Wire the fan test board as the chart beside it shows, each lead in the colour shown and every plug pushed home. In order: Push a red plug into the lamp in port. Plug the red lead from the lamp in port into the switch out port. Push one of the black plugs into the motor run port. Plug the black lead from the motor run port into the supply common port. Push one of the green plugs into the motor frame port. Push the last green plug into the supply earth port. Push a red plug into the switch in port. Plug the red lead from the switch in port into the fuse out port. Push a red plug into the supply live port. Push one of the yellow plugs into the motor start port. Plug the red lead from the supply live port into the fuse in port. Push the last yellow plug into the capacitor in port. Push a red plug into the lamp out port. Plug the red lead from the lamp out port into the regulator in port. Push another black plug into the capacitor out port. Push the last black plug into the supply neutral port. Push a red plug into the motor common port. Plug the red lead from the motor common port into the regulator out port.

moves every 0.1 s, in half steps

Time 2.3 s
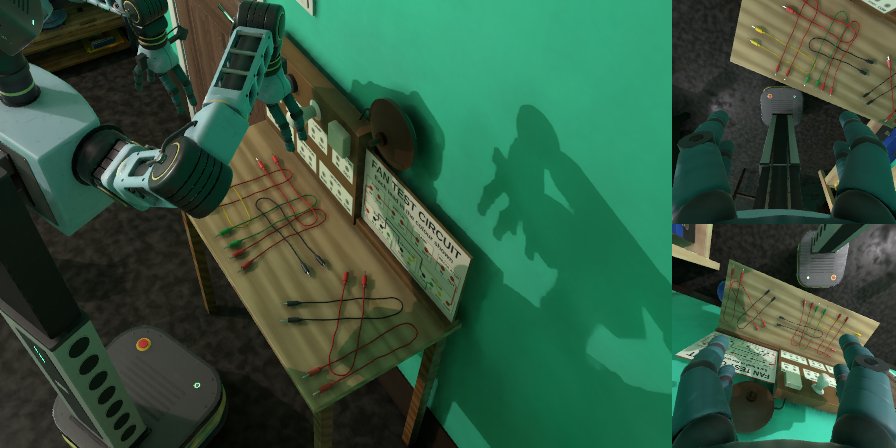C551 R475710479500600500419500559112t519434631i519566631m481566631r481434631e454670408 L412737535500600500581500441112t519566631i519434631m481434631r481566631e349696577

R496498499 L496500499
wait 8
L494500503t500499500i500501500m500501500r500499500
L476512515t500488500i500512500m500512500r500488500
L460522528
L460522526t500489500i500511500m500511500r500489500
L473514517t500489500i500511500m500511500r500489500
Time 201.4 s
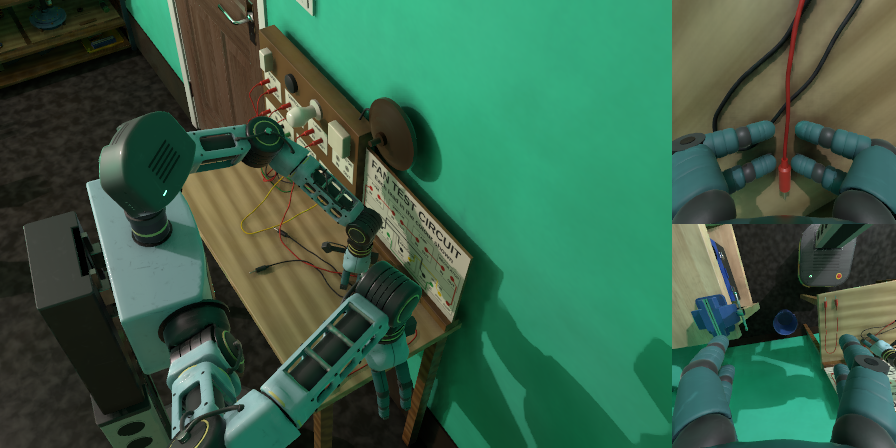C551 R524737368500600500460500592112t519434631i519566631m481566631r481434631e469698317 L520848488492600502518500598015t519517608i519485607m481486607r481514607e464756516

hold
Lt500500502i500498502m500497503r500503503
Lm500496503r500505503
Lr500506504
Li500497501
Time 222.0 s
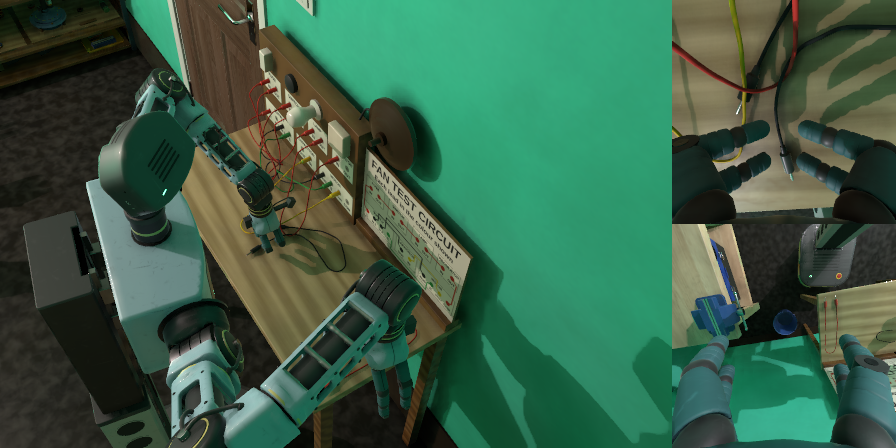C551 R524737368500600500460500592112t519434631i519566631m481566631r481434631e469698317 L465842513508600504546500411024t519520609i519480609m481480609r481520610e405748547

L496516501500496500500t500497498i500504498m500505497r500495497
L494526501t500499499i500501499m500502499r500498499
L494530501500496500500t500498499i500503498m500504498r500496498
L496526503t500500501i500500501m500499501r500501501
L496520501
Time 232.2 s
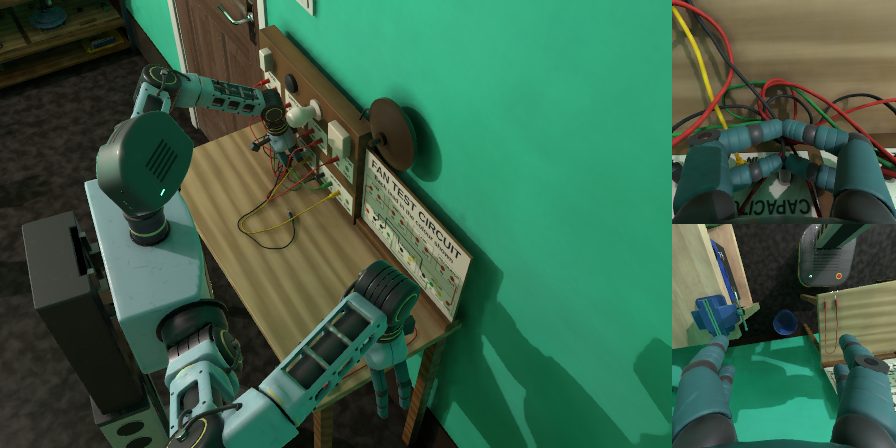C551 R523737368500600500460500592112t519434631i519566631m481566631r481434631e470697317 L475834582516598510451499587000t519504610i519493610m481491607r481509607e404745547

hold
hold
L504498501t500498497i500505496m500501500r500499500
L504498499t500505499i500498498m500496501r500504501
L502498498t500512499i500490499m500491502r500509502
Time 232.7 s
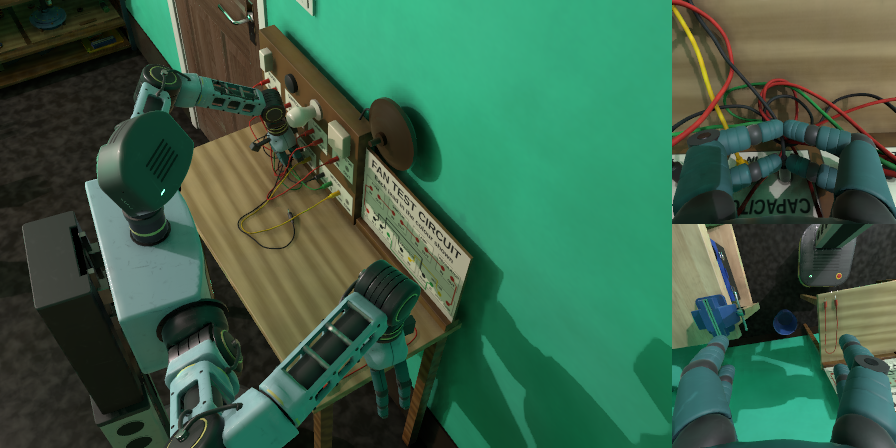C551 R524737368500600500460500592112t519434631i519566631m481566631r481434631e470697317 L475834582517598510451499587000t519507609i519492609m481489608r481511608e404745547

L497498496t500512499i500487499m500490501r500510501
L491498494t500514500i500487500m500491501r500510502
L484498489t500510499i500490499m500495500r500506500
L479492486t500508499i500496500m500498500r500502500
L477486484i500501500
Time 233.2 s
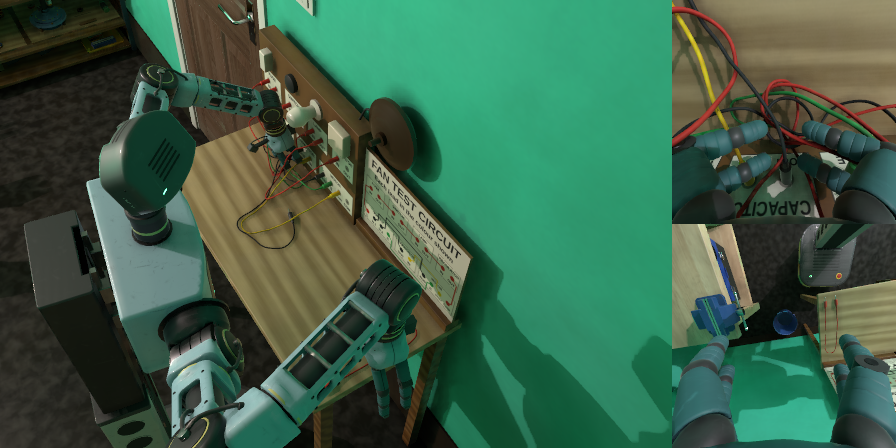C551 R524737368500600500460500592112t519434631i519566631m481566631r481434631e469698317 L473834580516598510451499587029t519524608i519478609m481480609r481521609e402745547

L474476482t500502500i500502500
L470466481t500498500
L463458476t500497501
L455452468t500496501
L445452457498496500500
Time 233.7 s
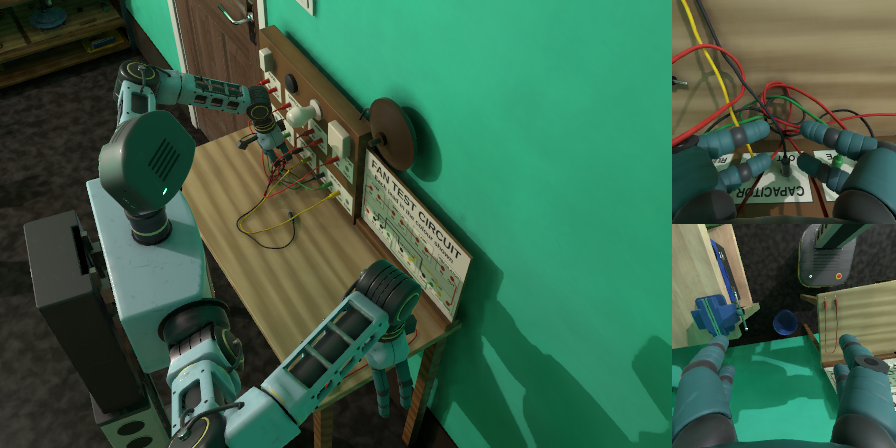C551 R524737368500600500460500592112t519434631i519566631m481566631r481434631e469698317 L466826576516598511451499587025t519521609i519480609m481480609r481520609e393742546

L436454443498492502500
L429462426497484505500
L428468410493474507500e425486467
L433478392490464510500e435490469
L444486382488452510500e453494474
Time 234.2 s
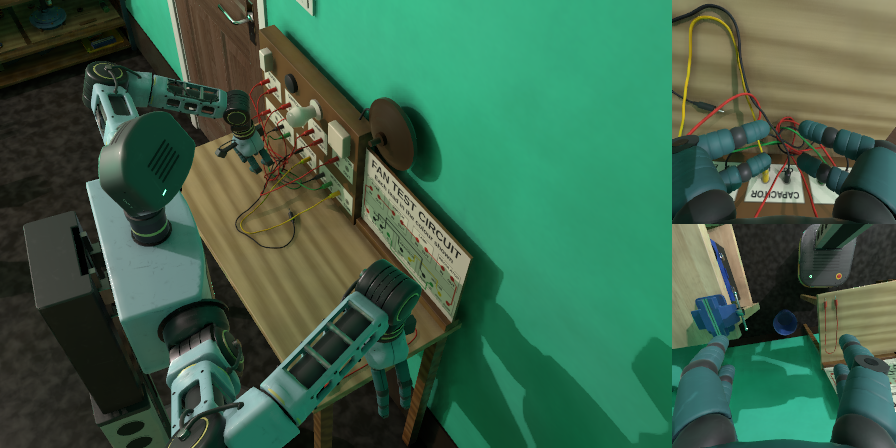C551 R524737368500600500460500592112t519434631i519566631m481566631r481434631e469698317 L452820560511599510437499578024t519520609i519480609m481480609r481520609e377738540

L463496375484440511500e477498488
L485504375482428512500e507502503
L512514378480416512500e536510518
L535522382477406510500
L550528385477398508500
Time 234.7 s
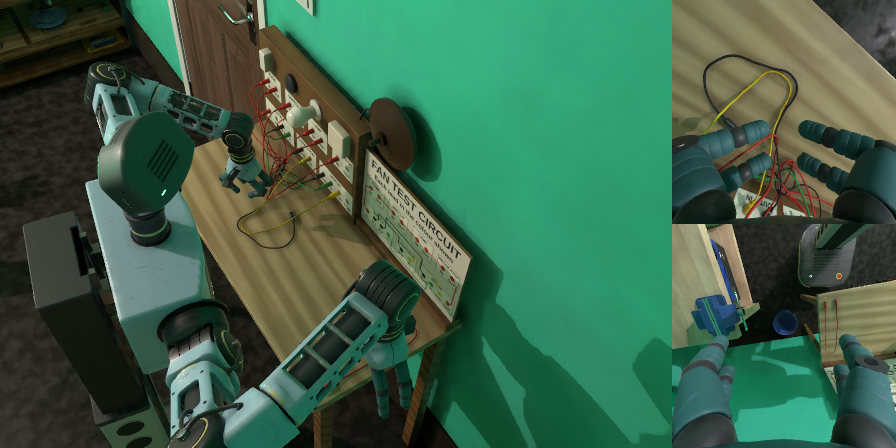C551 R524737368500600500460500592112t519434631i519566631m481566631r481434631e470698317 L452822535501600501406501534024t519520609i519480609m481480609r481520609e378739541

L555530388474398505500
L557532400476402500500
L557534412477412498500
L557538433481426497500
L556540451485440497500
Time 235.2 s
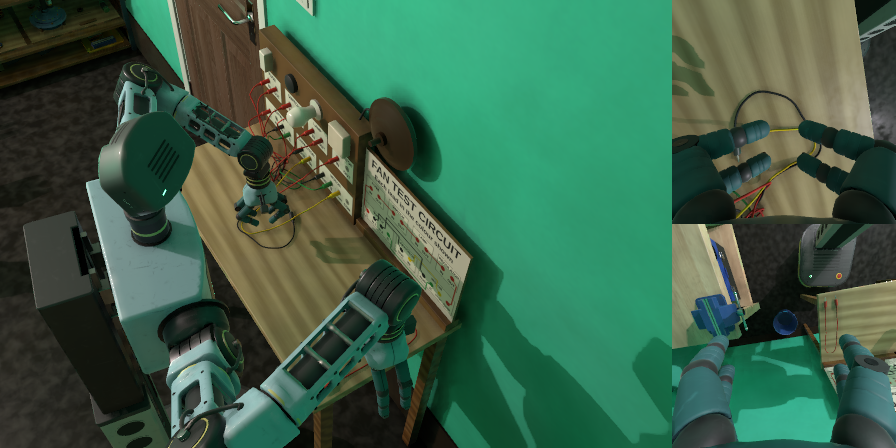C551 R524737368500600500460500592112t519434631i519566631m481566631r481434631e469698317 L463829517503599488404500473024t519520609i519480609m481480609r481520609e393743546

L555544467487452494500
L553546480491462494500e556516508
L548544487493470493500
L543538492493474495500
L531528494495480497500
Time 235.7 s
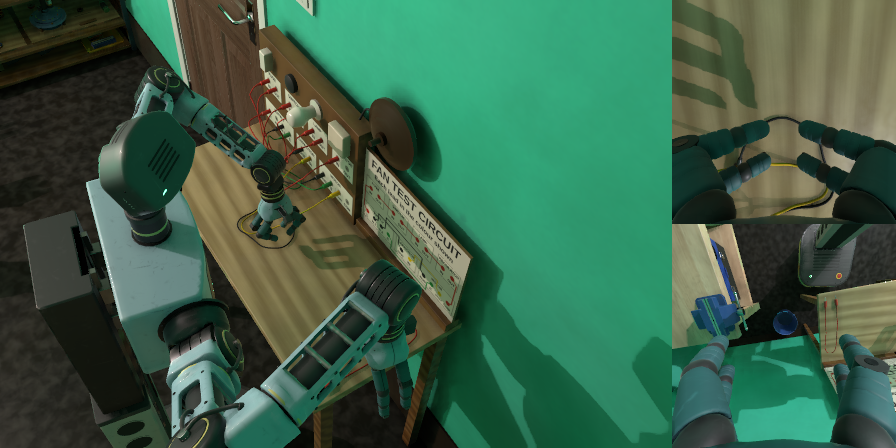C551 R524737368500600500460500592112t519434631i519566631m481566631r481434631e469698317 L473837513509598483413500450024t519520609i519480609m481480609r481520609e405746547

L522520496497486496500
hold
hold
hold
L500500500
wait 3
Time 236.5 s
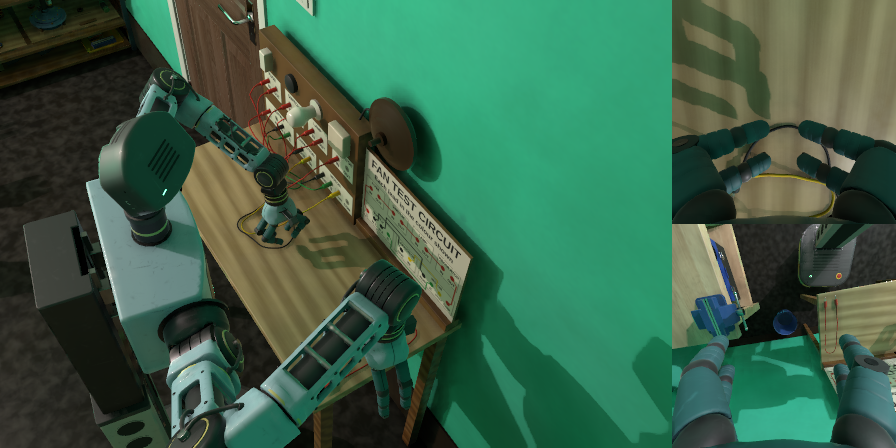C551 R524737368500600500460500592112t519434631i519566631m481566631r481434631e469698317 L476839513512598483415500447024t519520609i519480609m481480609r481520609e407748547

L498506500
L498512500
L498524500
L498530502
L498534500498500500500
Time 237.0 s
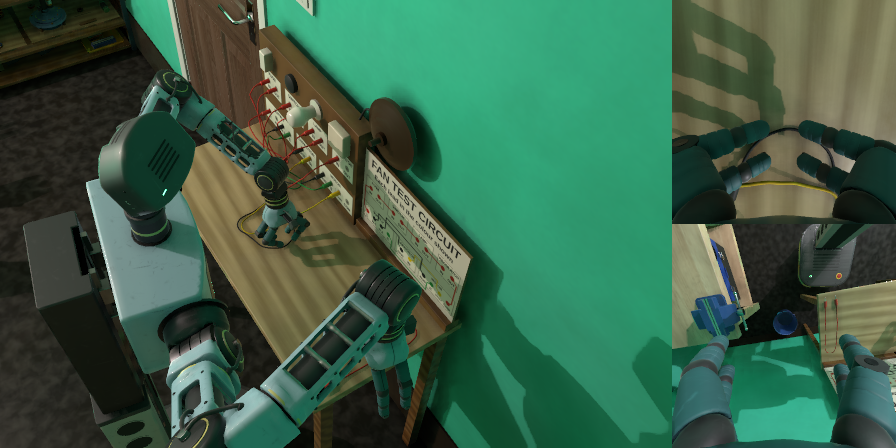C551 R524737368500600500460500592112t519434631i519566631m481566631r481434631e469698317 L476843513511598483415500447024t519520609i519480609m481480609r481520609e409749547

L501530496
L509520482
L517510468
L525504459
L528500452
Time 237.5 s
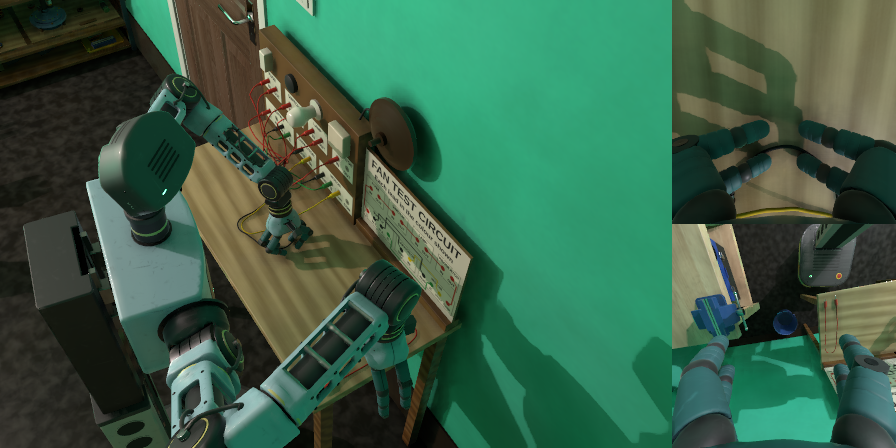C551 R524737368500600500460500592112t519434631i519566631m481566631r481434631e469698317 L478846508511598482415500447024t519520609i519480609m481480609r481520609e413751546

L529500450
L529500448
L529500448e549510491
L529500448500500500500r500500501
L529500448
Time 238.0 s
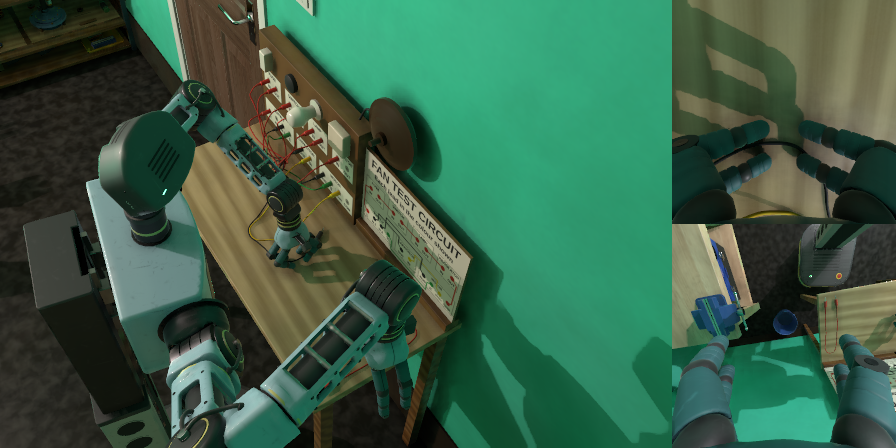C551 R524737368500600500460500592112t519434631i519566631m481566631r481434631e469698317 L484846498511598482415500447024t519520609i519480609m481480609r481520609e422754545

L531500447m500499501
L531500447
L529500450
L525500457
L518500466m500499501
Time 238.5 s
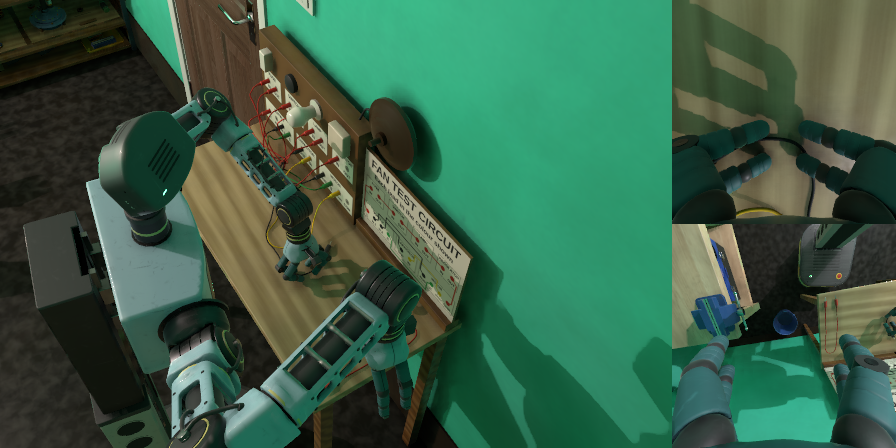C551 R524737368500600500460500592112t519434631i519566631m481566631r481434631e469698317 L490846488511598482415500447024t519520609i519480609m481480609r481520609e431757541

L510500478
Lr500501501
hold
Lm500499501
hold
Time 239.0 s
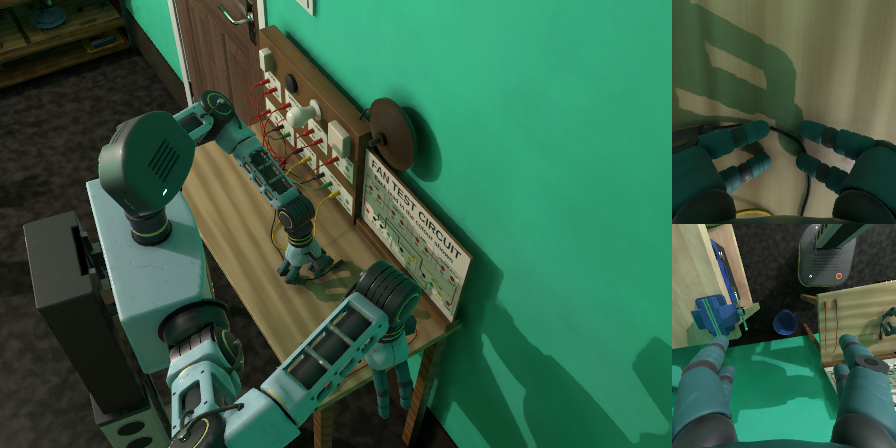C551 R524737368500600500460500592112t519434631i519566631m481566631r481434631e469698317 L491846486511598482415500447024t519520609i519480609m481480609r481520609e433758540

hold
L498494498
L500488500
L500474500500504500500m500500501r500501501
L502460500500512500500m500501500r500501500
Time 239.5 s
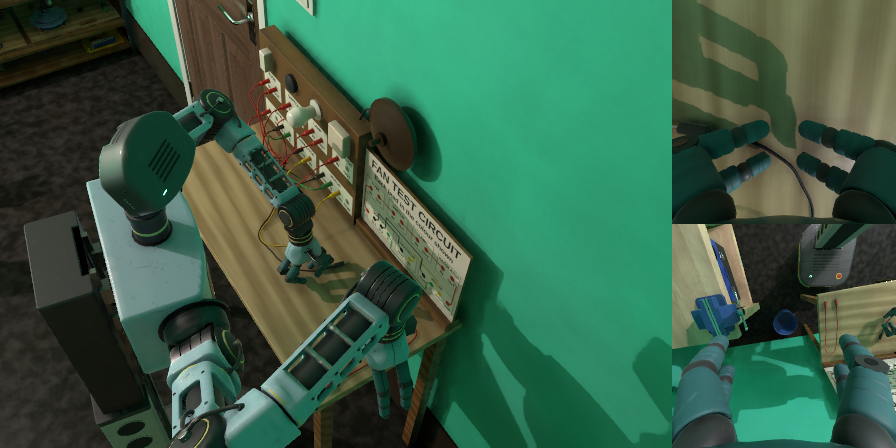C551 R524737368500600500460500592112t519434631i519566631m481566631r481434631e469698317 L491844486511598482415500448024t519520609i519480609m481479610r481520610e433757541

L508448499502530502500r500500499
L512442500504548501500e522468500
L518444499507568503500m500500499e534466496
L522452500509586502500e541470490
L525468502509596502500e548480483
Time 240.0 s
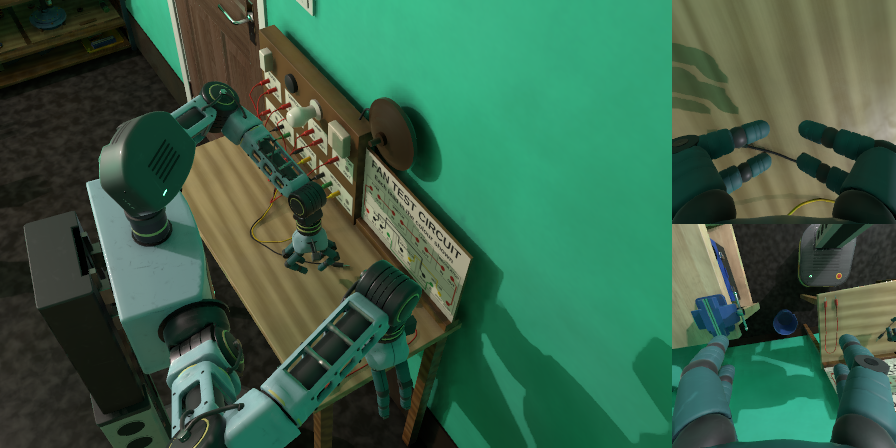C551 R524737368500600500460500592112t519434631i519566631m481566631r481434631e469698317 L495834486503599483401500486024t519520609i519480609m481480609r481520609e437752541

L527484505508602501500e549488479
L526500507508604499500e550496474
L526514509509602496500e548500473
L525528512509592496500
L525538514508576497500
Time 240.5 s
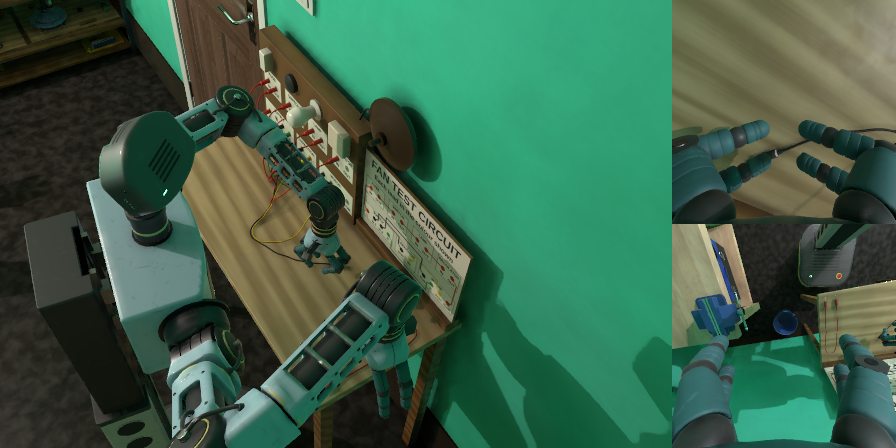C551 R524737368500600500460500592112t519434631i519566631m481566631r481434631e469698317 L500835488494599491415500552024t519520609i519480609m481480609r481520609e446750536

L521538514506556497500
L515534514504536497500
L510524510
L505516507500508498500
hold
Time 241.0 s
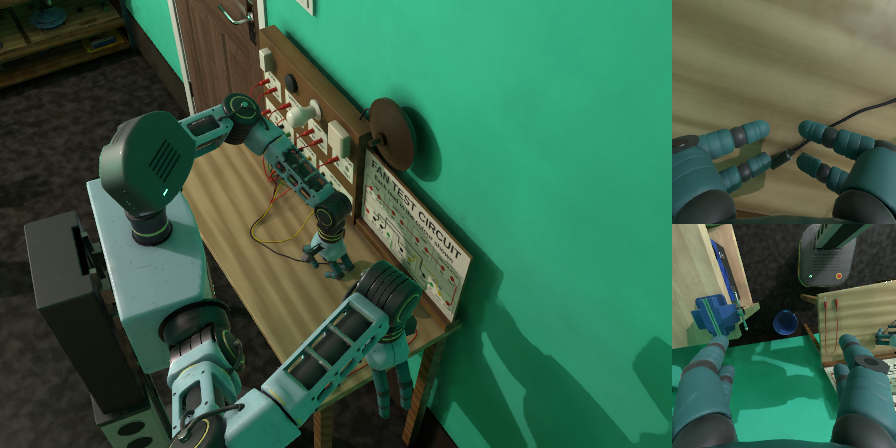C551 R524737368500600500460500592112t519434631i519566631m481566631r481434631e469698317 L503841490494600493427500569024t519520609i519480609m481480609r481520609e450753533

L498504502
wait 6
L498498502
hold
hold
hold
L494496503500510500500
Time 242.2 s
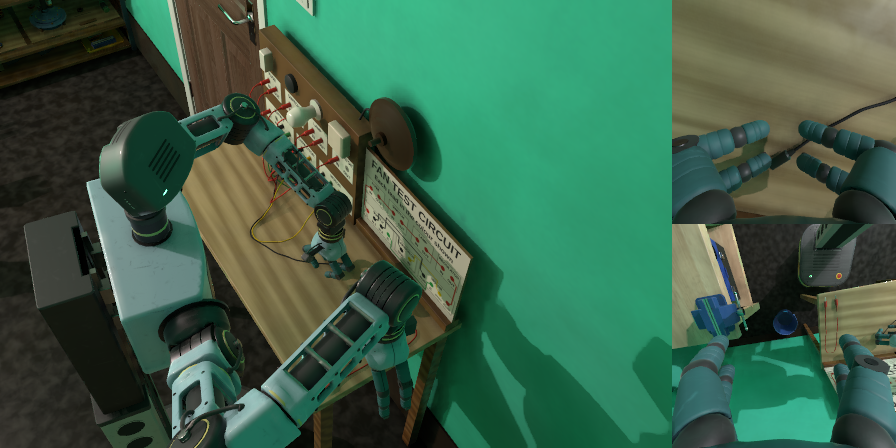C551 R524737368500600500460500592112t519434631i519566631m481566631r481434631e469698317 L503842490494600493427500569024t519520609i519480609m481480609r481520609e449753533

L493492505500522500500
L488488510500542500500
L485486517502564500500
L480486524502584500500e494482509
L481490528500598500500e497482507
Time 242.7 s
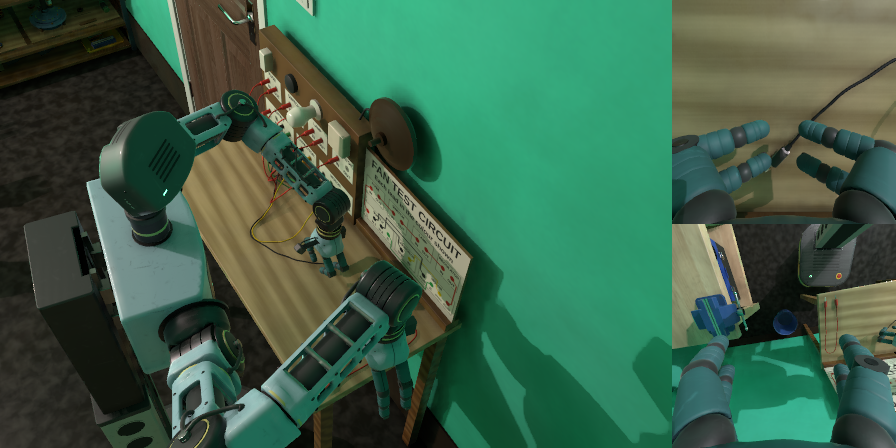C551 R524737368500600500460500592112t519434631i519566631m481566631r481434631e469698317 L501840493492600496453500588024t519520609i519480609m481480609r481520609e448752534

L485496527500596500500e501482504
L490502524500586500500e500490502
L497508519500566500500
L502512512502544500500
L505514505502524500500
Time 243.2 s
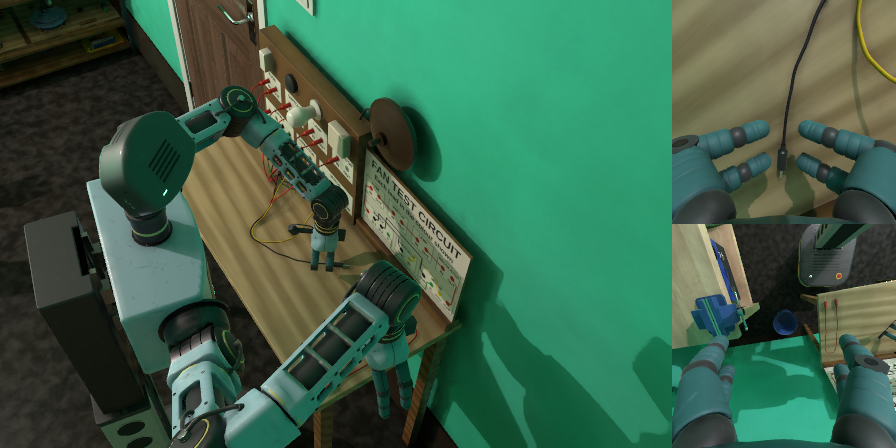C551 R524737368500600500460500592112t519434631i519566631m481566631r481434631e469698317 L500840497491600500506500600024t519520609i519480609m481480609r481520609e448750535

L504512501
L504506501500504500500
hold
L500500500
hold
hold
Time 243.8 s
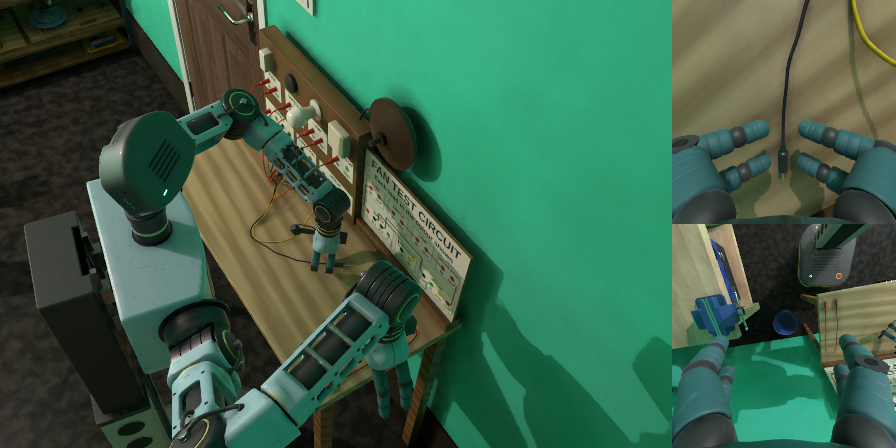C551 R524737368500600500460500592112t519434631i519566631m481566631r481434631e469698317 L501842498491600501511500599024t519520609i519480609m481480609r481520609e449751534

L498508498t500499500i500501500m500501500r500499500
L498516498t500497498i500504498m500504498r500496498
L498526498t500499500i500501500m500501500r500499500
L498530498t500498499i500503499m500503499r500497499
L498528498t500500501i500500501m500500501r500500501
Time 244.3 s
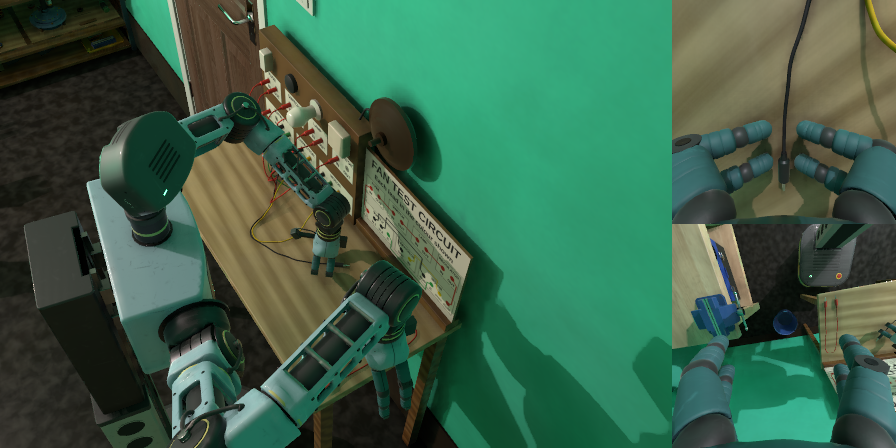C551 R524737368500600500460500592112t519434631i519566631m481566631r481434631e469698317 L501846497491600501511500599020t519518608i519482608m481482608r481518608e450753533

L498520498t500498499i500503499m500503499r500497499
L498512500t500499500i500500501m500501500r500500501
Lt500498499i500503499m500503499r500497499
Lt500498499i500503499m500503499r500497499
hold
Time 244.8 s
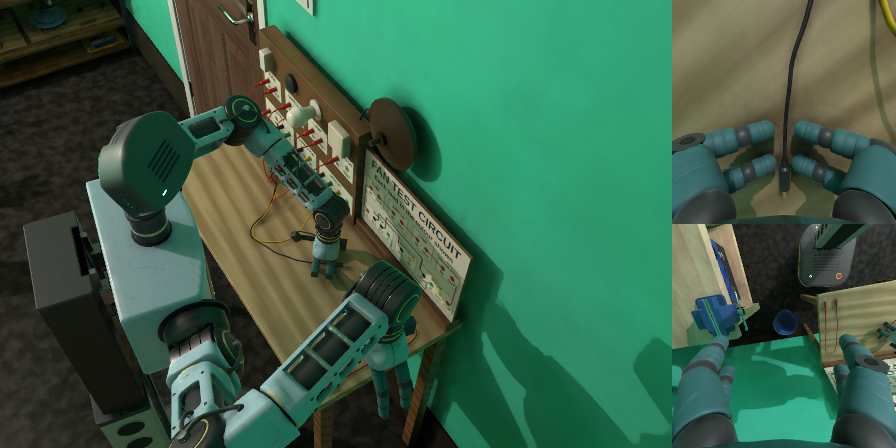C551 R524737368500600500460500592112t519434631i519566631m481566631r481434631e469698317 L501848497491600501511500599014t519516608i519485608m481486607r481515607e450754532

Lt500498500i500503499m500502500r500498500
Lt500501502i500498502m500498503r500502503
Lt500497502i500503502m500502503r500498503
L496502501t500496501i500503502m500502503r500497503
L496504501t500495500i500504501m500503502r500497502
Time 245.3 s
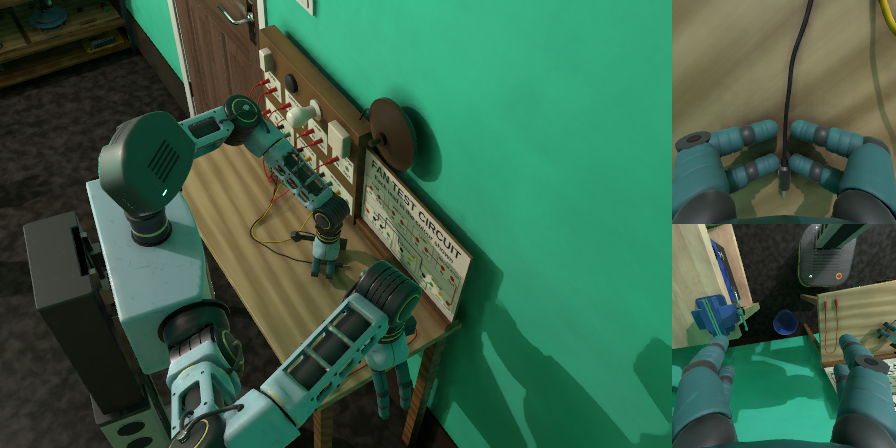C551 R524737368500600500460500592112t519434631i519566631m481566631r481434631e469698317 L501848497492600501511500599008t519512609i519488609m481488608r481512608e450754532

Lt500495500i500505500m500504501r500496501
Lt500495500i500505500m500504501r500496501
Lt500495500i500505500m500499501r500501501
Lt500499500i500501500m500499501r500501501
Lt500499499i500503498m500503500r500497500
Lt500498498i500504497m500504499r500496499
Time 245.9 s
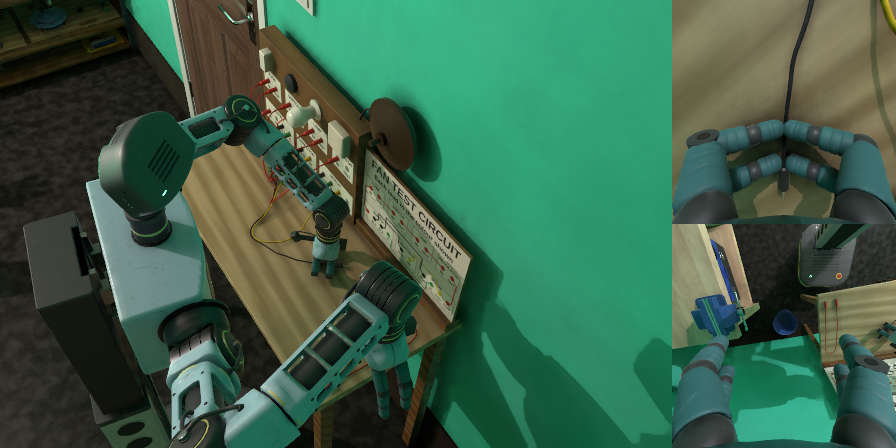C551 R524737368500600500460500592112t519434631i519566631m481566631r481434631e469698317 L501848497492600501511500599000t519507609i519493609m481491607r481510607e450754532

Li500504497
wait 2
L498500500
L496492501
L492478501
L486464501500498500500
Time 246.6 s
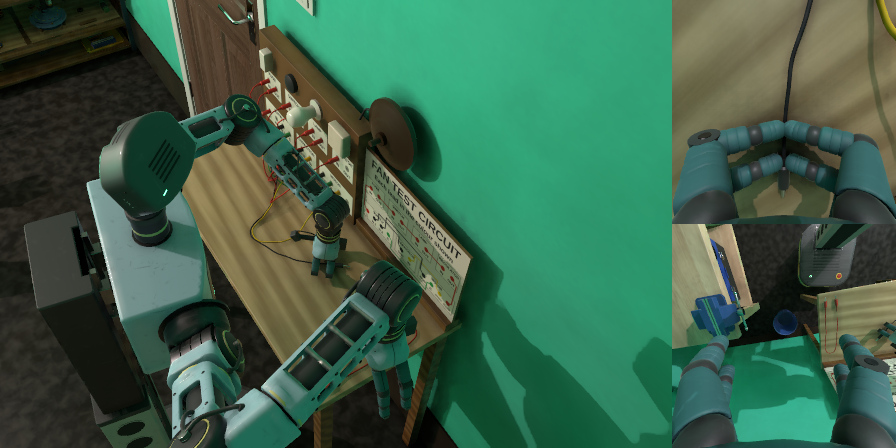C551 R524737368500600500460500592112t519434631i519566631m481566631r481434631e469698317 L501847497491600501511500599000t519506608i519494608m481491608r481509608e450753533

L470454502500492498500m500504498r500496498
L449452501500488498500
L427454503499480496500
L407460503499476496500e428470542
L393462506499472496500
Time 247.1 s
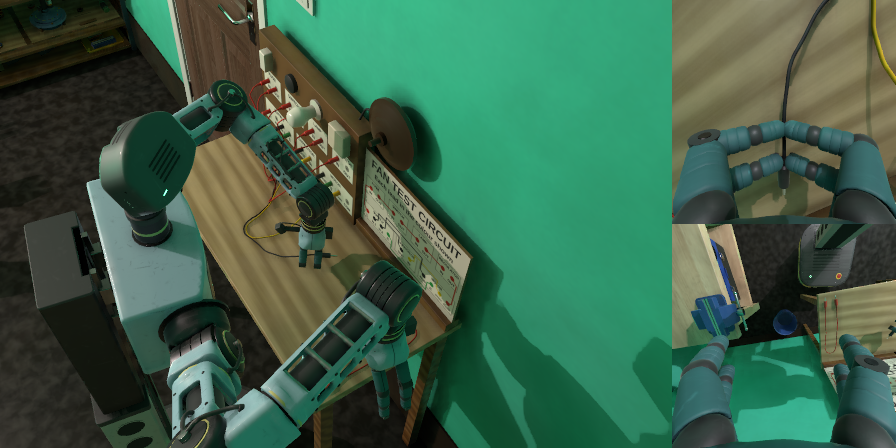C551 R524737368500600500460500592112t519434631i519566631m481566631r481434631e469698317 L491838498494600501501500600000t519506608i519494608m481492608r481509609e440748540

L387466507499470496500i500503498
L387468515499470496500
L387474527499470496500
L390478543501472496500
L393484558502474498500
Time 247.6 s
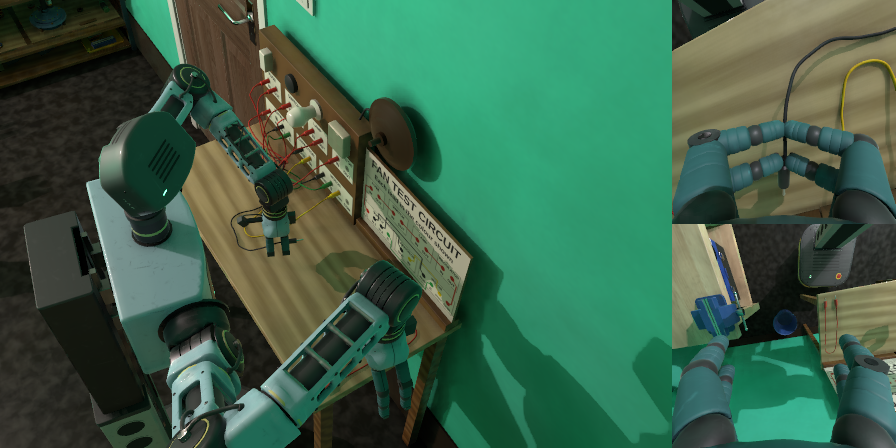C551 R524737368499600500460500592112t519434631i519566631m481566631r481434631e469698317 L469832502498600500481500598000t519506608i519494608m481492608r481509609e417744547

L395488570502476498500
L398490578502476498500
L397490580502476498500
L399490582501476496500
L402492583503478495500
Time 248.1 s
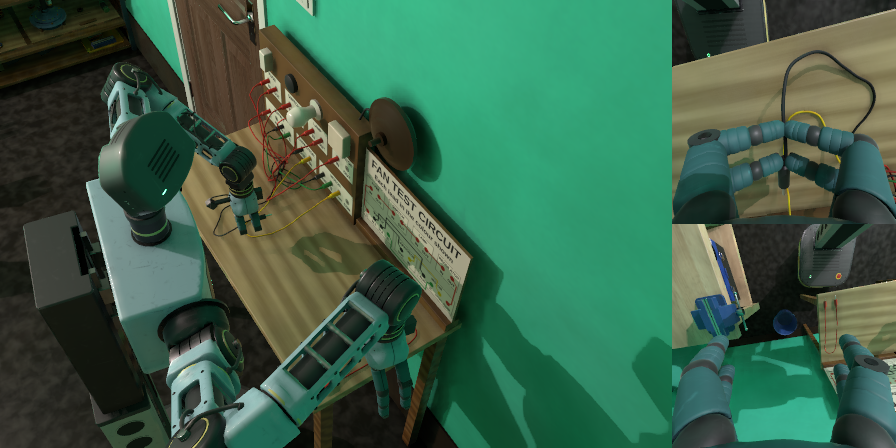C551 R524737368500600500460500592112t519434631i519566631m481566631r481434631e470698317 L449829518501600500465501594000t519506608i519494608m481492608r481509609e384742543

L406492587503478495500e372486424
L413494591504482497500e395492426
L422496594504484497500e419494434
L431500598504488497500e444492449
L440502603504490497500e465496464
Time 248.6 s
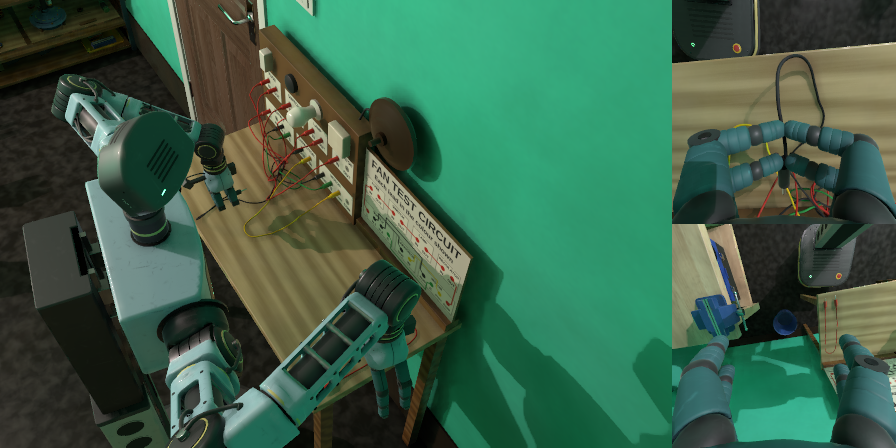C551 R524737368500600500460500592112t519434631i519566631m481566631r481434631e470698317 L433828537504600501454501589000t519506608i519494608m481492608r481509609e363739530

L447504608504492497500e477500476
L449504609504494497500e487500486
L451504609504494497500e495500495
L451504609504494497500e500502500
L453502608504494497500e507508507
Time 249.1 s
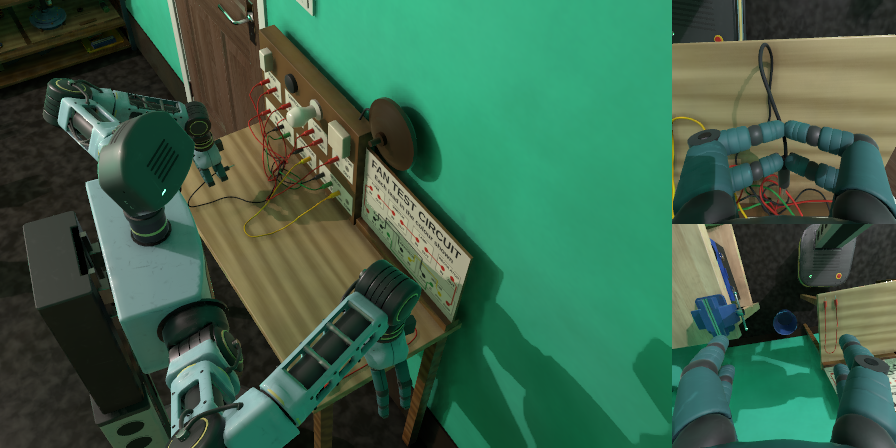C551 R524737368500600500460500592112t519434631i519566631m481566631r481434631e470698317 L423829559506600503449501586000t519506608i519494608m481492608r481509609e360739527

L457502608504494497500e512510512
L470504603504494497500e522510522
L486506598e532510531
L509506592504498499500
L528506586504498499500
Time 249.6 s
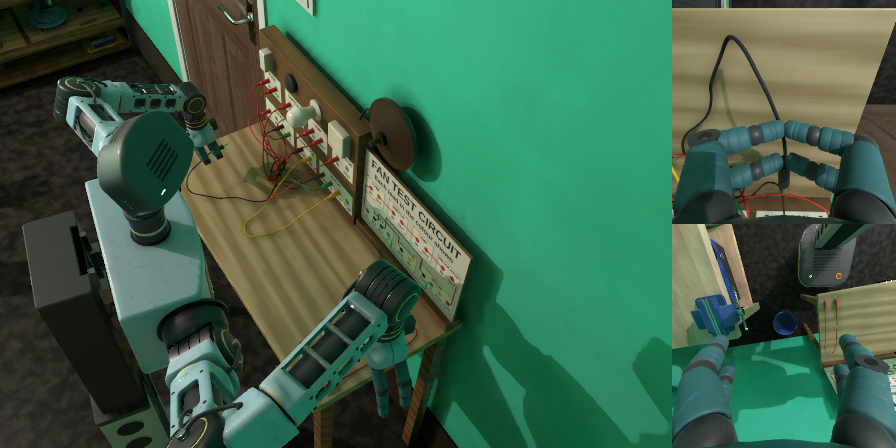C551 R524737368500600500460500592112t519434631i519566631m481566631r481434631e470698317 L419831580508600504447501585000t519506608i519494608m481492608r481509609e365741531

L542508582
L549508578504500499500
L554506571
L554506563504500499500
L555506555
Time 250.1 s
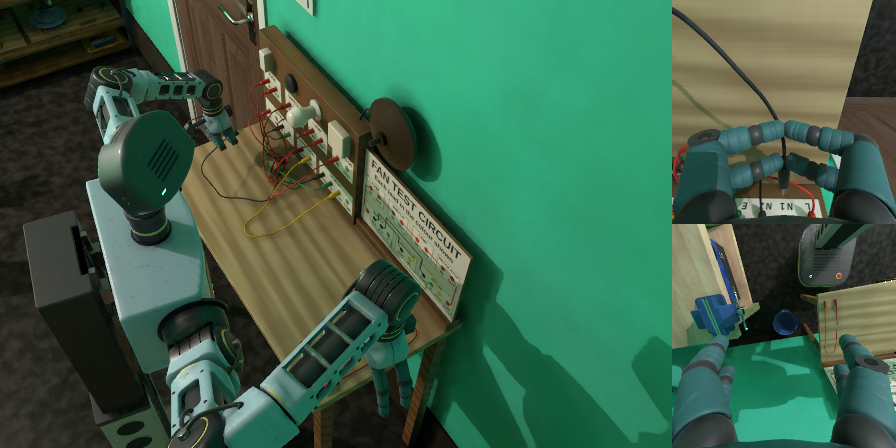C551 R524737368500600500460500592112t519434631i519566631m481566631r481434631e470698317 L428832596509600505446501584000t519506608i519494608m481492608r481509609e380742541

L555506547
L556506540
L553508535
L549508532
L544506528
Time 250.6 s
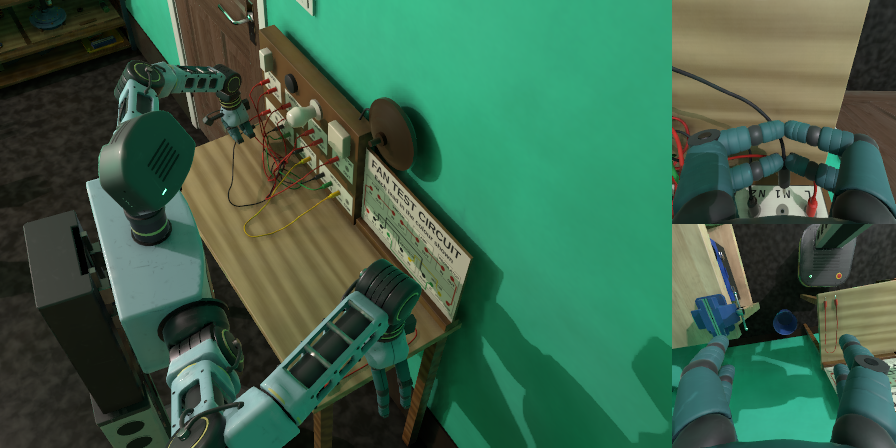C551 R524737368500600500460500592112t519434631i519566631m481566631r481434631e469698317 L439834604508600505446500584000t519506608i519494608m481492608r481509609e396742546

L537504524
L530502517
L523500514
L518500511
L514500508
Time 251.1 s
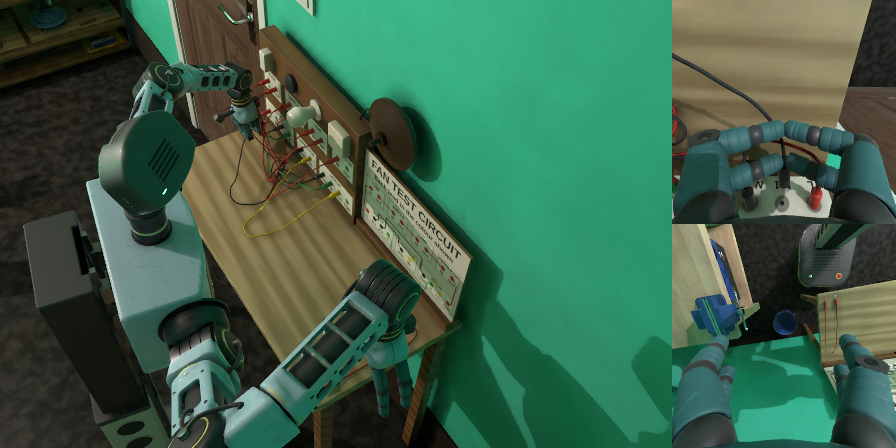C551 R524737368500600500460500592112t519434631i519566631m481566631r481434631e469698317 L445835608509599505446500584000t519506608i519494608m481492608r481509609e405744547

hold
L504498501
hold
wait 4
L499498496
hold
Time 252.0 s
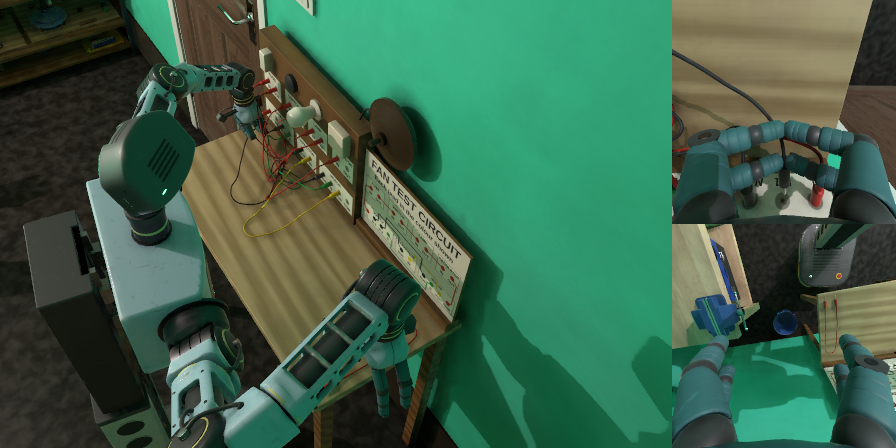C551 R524737368500600500460500592112t519434631i519566631m481566631r481434631e469698317 L447835609509599506446500584000t519506608i519494608m481492608r481509609e407745547

hold
hold
L504496499498500500500
L506494501498500502500
L511494504497502505500
L516496507
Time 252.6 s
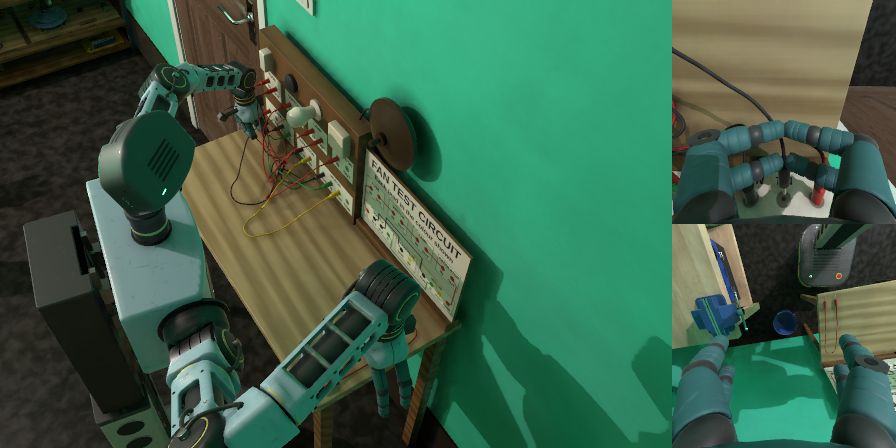C551 R524737368500600500460500592112t519434631i519566631m481566631r481434631e469698317 L447835609508600505446500584000t519506608i519494608m481492608r481509609e408745547

L518496509
L518496509502500498500
L518492509506500491500
L518490509511500484500
L518490511511500484500
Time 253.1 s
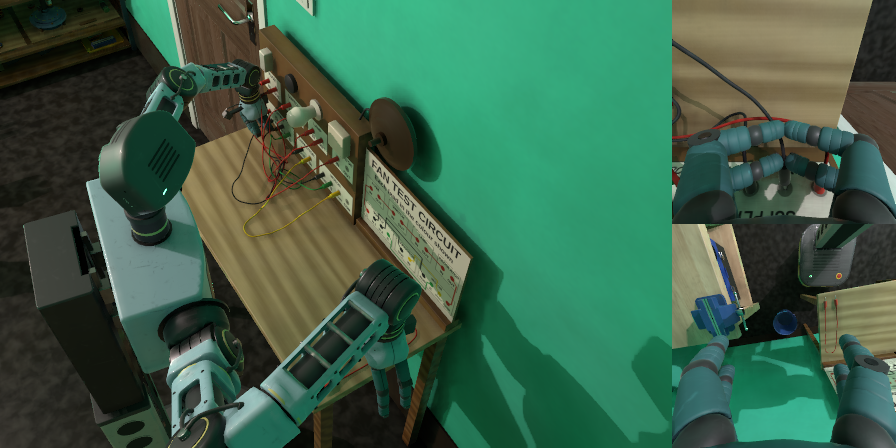C551 R524737368500600500460500592112t519434631i519566631m481566631r481434631e469698317 L451834611511599507447500585000t519506608i519494608m481492608r481509609e411746547

L521492512
L521494512505500493500
L518496509t500498499
L516496507
hold
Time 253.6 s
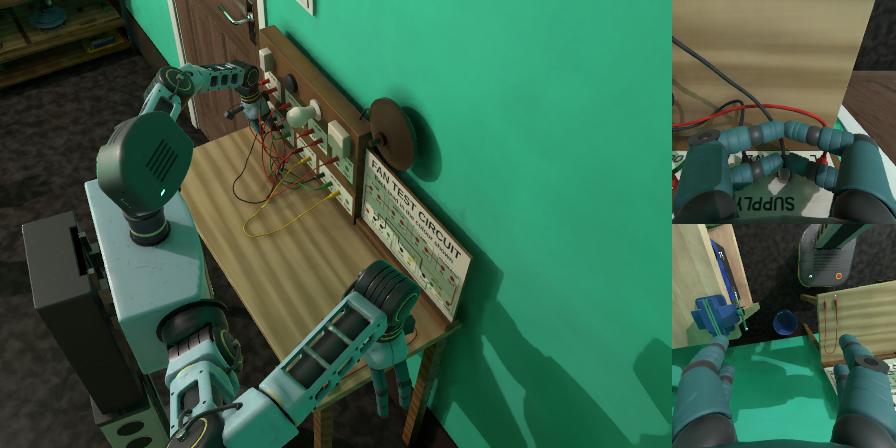C551 R523737368500600500460500592112t519434631i519566631m481566631r481434631e470698317 L454833613516598511447500585000t519506608i519494608m481492608r481509609e411747547

L509498502
hold
hold
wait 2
L504496499t500501500i500500499m500501499r500499499
L499496496t500508500i500492500m500494500r500506499
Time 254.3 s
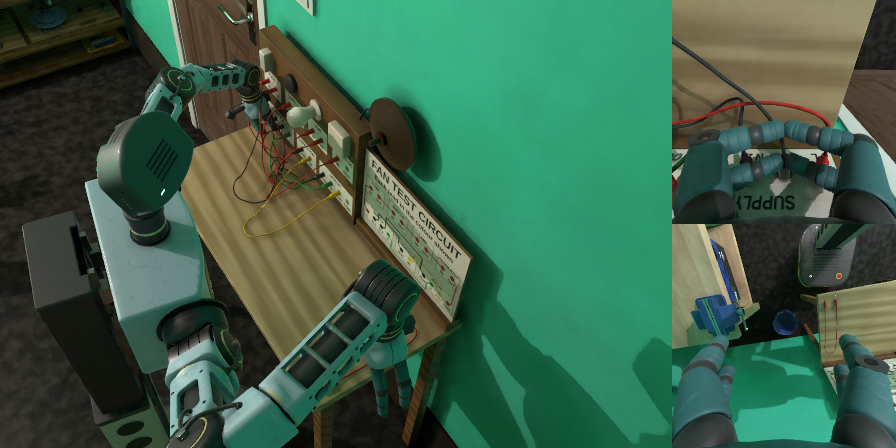C551 R523737368500600500460500592112t519434631i519566631m481566631r481434631e470698317 L454833614517598511447500585000t519506609i519494608m481492608r481509609e411747547

L497496494t500513500i500487500m500489500r500510500
L490496492t500512501i500487501m500488501r500511501
L483496487m500492501r500508501
L476492482t500503500i500494500r500504500
L470486479i500498500m500499500r500501500
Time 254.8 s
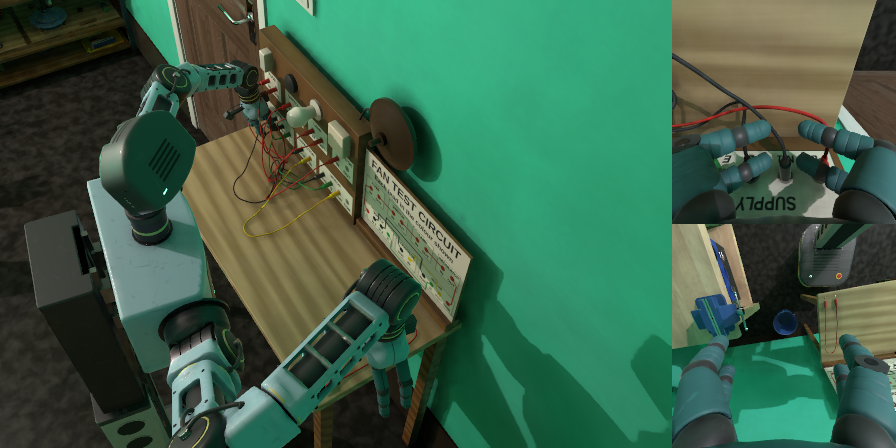C551 R524737368500600500460500592112t519434631i519566631m481566631r481434631e469698317 L453833612516598511447500585024t519520609i519480609m481480609r481520609e408745548

L466480472
L461474465498502500500
L454470451498504500500
L448470436498506500500
L444474419496508503500
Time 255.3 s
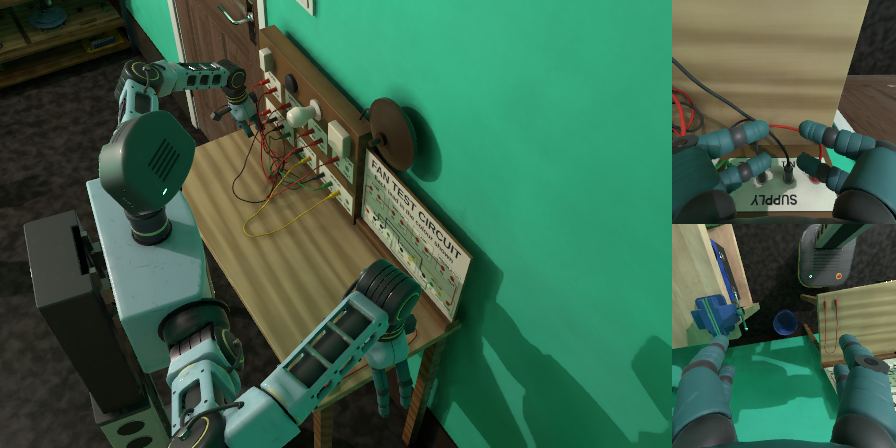C551 R524737368500600500460500592112t519434631i519566631m481566631r481434631e469698317 L445828605516598510448500585025t519520609i519479609m481480609r481520609e392741546

L442476407496510503500
L448480396497518505500e399502450
L459482388497526505500e409502450
L479484378497538505500e426504453
L496486370495550505500e441504458
